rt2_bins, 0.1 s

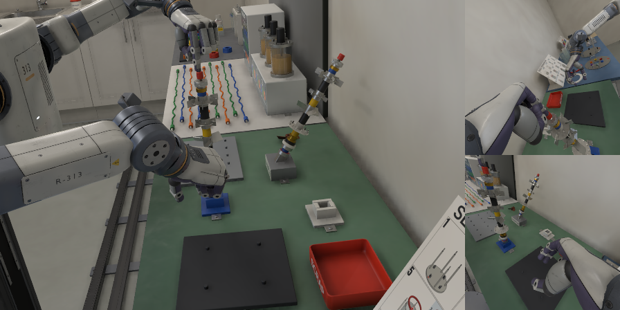R 443 -252 203, -19 41 -89, 91 42 0, 40, tips 15 19 125, 24 74 125, 7 74 126, -10 40 66, -22 39 60. L 471 23 356, 9 -33 -94, -48 81 -33, 0, tips 22 -44 80, 17 -48 125, 6 -43 75, -10 -40 66, -22 -38 60. Camera 491 -976 612, 3 90 -43, 99 -8 -9

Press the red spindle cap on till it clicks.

0 128 128 128 128 128 128 149 128 128 128 128 128 128 128 128 128 128 128 128 128 128 128 128 128 126 128 128 128 255 128 128 128 128 128 128 128 128 128 128 128 128 128 128 128
